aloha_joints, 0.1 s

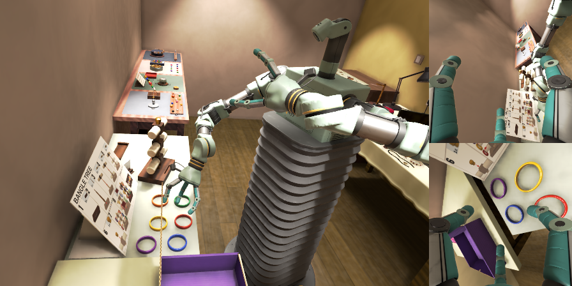R joints 52 24 -74 94 52 -72 -90, 592 -24 152, 54 30 -79, -84 8 -54, 104, tips 0 -60 147, 52 30 147, -52 30 147. L joints 120 61 -106 106 -9 55 154, 445 121 668, 1 -100 -7, -92 2 -40, 142, tips 0 82 147, 71 -41 147, -71 -41 147. Torso joints 479. Base. Camera 913 712 890, -45 -74 -49, -88 46 11
[2.101, 1.073, -1.857, 1.852, -0.163, 0.953, 2.691, 1.00, 0.000, 0.082, 0.147, 0.071, -0.041, 0.147, -0.071, -0.041, 0.147, 0.916, 0.413, -1.286, 1.637, 0.904, -1.256, -1.571, 0.73, 0.000, -0.060, 0.147, 0.052, 0.030, 0.147, -0.052, 0.030, 0.147, 0.479, 0.000, 0.000, 0.000]

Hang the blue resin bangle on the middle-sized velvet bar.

[2.101, 1.072, -1.856, 1.852, -0.163, 0.953, 2.690, 1.00, 0.000, 0.082, 0.147, 0.071, -0.041, 0.147, -0.071, -0.041, 0.147, 0.881, 0.337, -1.377, 1.515, 0.672, -1.053, -1.792, 0.73, 0.000, -0.060, 0.147, 0.052, 0.030, 0.147, -0.052, 0.030, 0.147, 0.479, 0.000, 0.000, 0.000]
